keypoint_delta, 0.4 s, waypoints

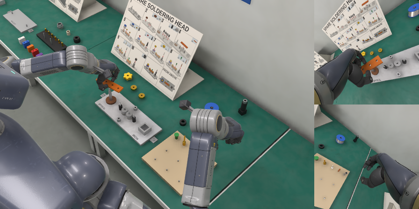R 193 905 653, 0 100 0, 74 0 67, 30, tips 15 24 124, 24 69 125, 6 69 125, -10 40 66, -22 39 59. L -186 963 965, -1 100 0, -57 0 -82, 13, tips 18 -27 107, 17 -66 108, 6 -45 63, -10 -42 56, -22 -42 51. Base. Camera 1097, 0 74 67, 100 0 0

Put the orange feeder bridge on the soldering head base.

R500500501497500496503500501t499500500i500501500m500501500r500499500l500500500 L558528457505501513496501486t500495497i501507497m500501501r501501501l501500500 B500499500
